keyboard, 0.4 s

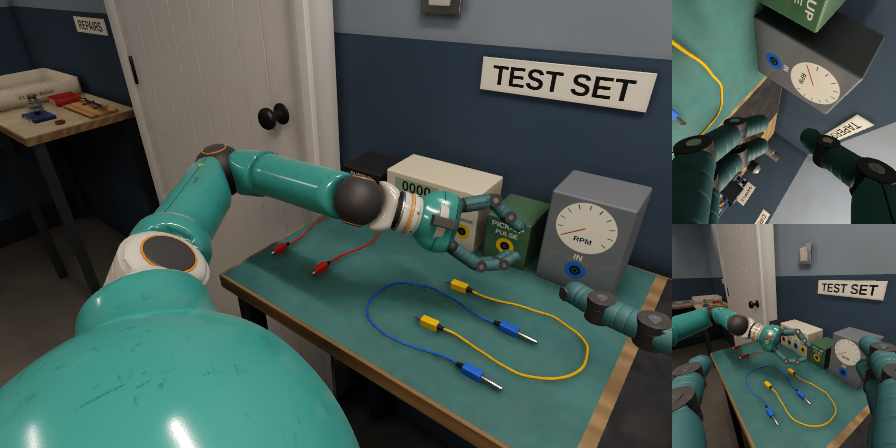R 245 230 287, -23 7 97, 97 -3 23, 126, tips 0 -75 146, 12 74 147, -12 74 147. L 239 381 577, 95 31 -4, 29 -85 45, 28, tips 0 23 146, 12 -22 147, -12 -22 147. Base. Camera 514, -2 51 86, 100 5 0

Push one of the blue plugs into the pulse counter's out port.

L> d1 f35 s17 k6 q6 j30
